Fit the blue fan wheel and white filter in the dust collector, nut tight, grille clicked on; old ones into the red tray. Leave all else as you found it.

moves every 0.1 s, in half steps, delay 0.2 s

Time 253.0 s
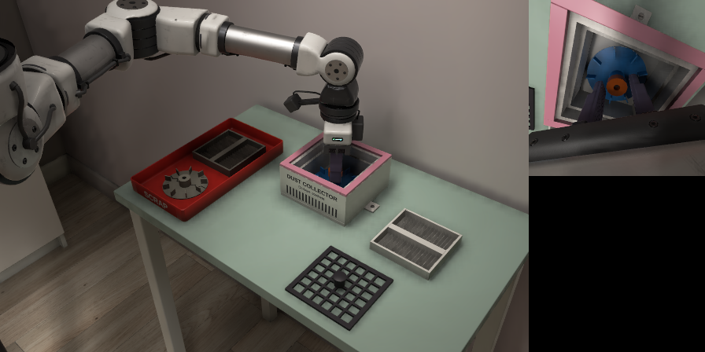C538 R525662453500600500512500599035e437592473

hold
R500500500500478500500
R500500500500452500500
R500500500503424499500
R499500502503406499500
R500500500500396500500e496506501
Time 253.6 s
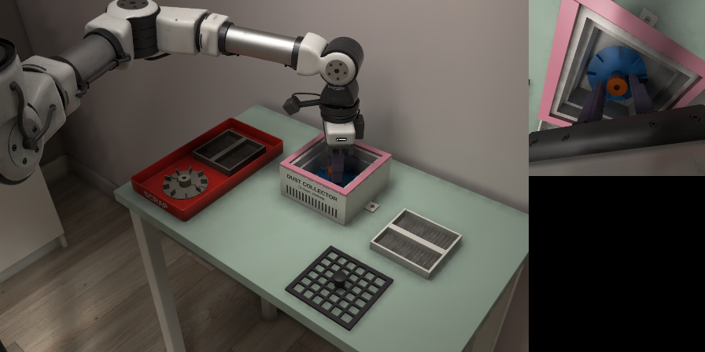C538 R525662453500600500489500599035e437592473

R500500500500394500500
R500500500500394500500
R500500500500394500500
R500500500500392500500
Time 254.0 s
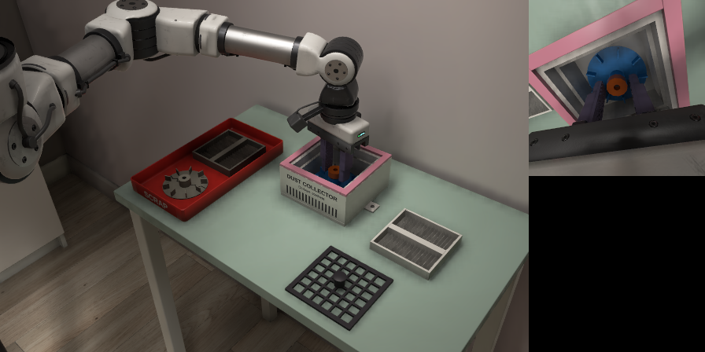C538 R525662453500600500423500564035e437592473

R500500500500394500500
R500500500500394500500
R500500500502394501500e500504500
R500500500502394501500
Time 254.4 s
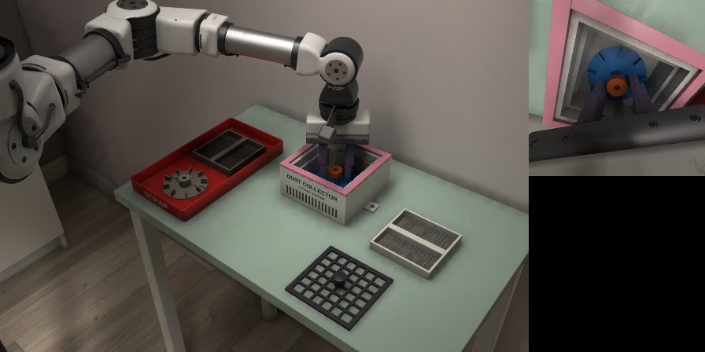C538 R525662453500600500400500491035e437592473

R500498500500394500500
R500498500501392498500
R500500500502392501500
R500500500502394501500
